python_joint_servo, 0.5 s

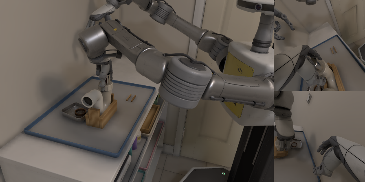R joints 100 63 -63 77 -87 78 -162, 688 -186 281, 0 1 -100, 94 35 0, 53, tips 13 16 134, 26 86 136, 6 86 136, -11 43 72. L joints 97 43 -70 83 125 -70 -39, 659 4 142, 0 2 -100, 14 99 2, 59, tips 12 -12 134, 27 -88 136, 6 -87 135, -11 -46 61. Torso joints 572. Camera 604 825 539, -8 -88 -46, -100 7 4
right.servo_j([1.737, 1.104, -1.108, 1.337, -1.517, 1.364, -2.827])
right.gripper.move(0.053)
right.move_thumb(0.013, 0.016, 0.134)
right.move_index(0.026, 0.086, 0.136)
right.move_middle(0.006, 0.086, 0.136)
right.move_ring(-0.011, 0.043, 0.072)
left.servo_j([1.699, 0.754, -1.228, 1.442, 2.180, -1.216, -0.684])
left.gripper.move(0.059)
left.move_thumb(0.012, -0.012, 0.134)
left.move_index(0.027, -0.088, 0.136)
left.move_middle(0.006, -0.087, 0.135)
left.move_ring(-0.011, -0.046, 0.061)
torso.move(0.572)

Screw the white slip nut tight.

right.servo_j([1.738, 1.102, -1.108, 1.333, -1.517, 1.365, -2.829])
right.move_index(0.025, 0.085, 0.136)
right.move_ring(-0.011, 0.043, 0.071)
left.servo_j([1.989, 0.898, -1.726, 1.902, 1.526, -0.744, 0.828])
left.gripper.move(0.064)
left.move_thumb(0.012, -0.011, 0.134)
left.move_index(0.026, -0.091, 0.136)
left.move_middle(0.006, -0.091, 0.135)
left.move_ring(-0.011, -0.043, 0.071)
